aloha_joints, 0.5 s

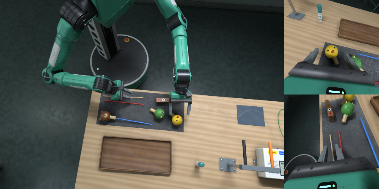R joints -11 44 10 131 -120 72 -14, 472 -328 53, 54 40 -74, 60 -80 1, 26. L joints 61 -9 -58 56 -136 49 2, 760 -233 85, 48 -59 -64, -77 -63 0, 88. Torso joints 598. Camera 745 -538 1125, -20 23 -95, 77 64 0
[1.066, -0.152, -1.014, 0.972, -2.371, 0.859, 0.033, 0.80, -0.195, 0.766, 0.172, 2.281, -2.101, 1.265, -0.237, 0.23, 0.598]

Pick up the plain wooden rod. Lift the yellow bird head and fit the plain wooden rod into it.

[1.078, -0.270, -1.018, 0.698, -2.313, 0.713, -0.097, 0.80, -0.184, 0.734, 0.104, 2.235, -2.151, 1.222, -0.268, 0.23, 0.598]
